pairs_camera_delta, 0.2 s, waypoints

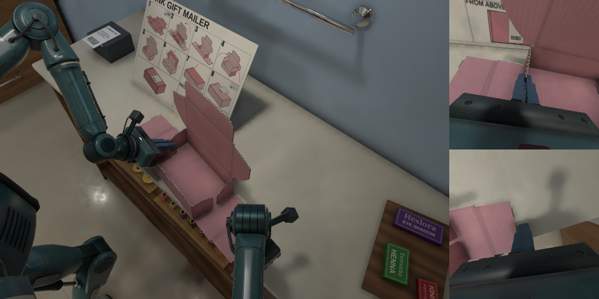R 72 234 752, 12 51 85, 63 63 -47, 0. L -156 -13 920, 64 -5 77, 61 65 -46, 3. Base. Camera 771, 0 -59 -80

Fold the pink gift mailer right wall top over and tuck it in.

R: position x=+0 y=+6 z=+7 rotation rx=+0.0 ry=-0.1 rz=-0.1 | L: position x=+0 y=+0 z=+1 rotation rx=+0.9 ry=-0.5 rz=+0.4 grip=-2
